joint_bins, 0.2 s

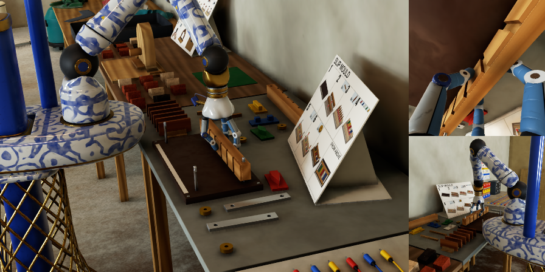R joints -13 42 -48 116 47 43 -71, 431 -174 918, 0 0 -100, 99 13 0, 58, tips 0 -12 147, 40 29 147, -40 29 147. Torso joints 595. Base. Camera 174 -1885 1638, 12 92 -37, 99 -15 -7

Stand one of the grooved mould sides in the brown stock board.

131 131 132 128 132 125 126 76 128 128 128 128 128 128 128 128 128 128 128 128 128
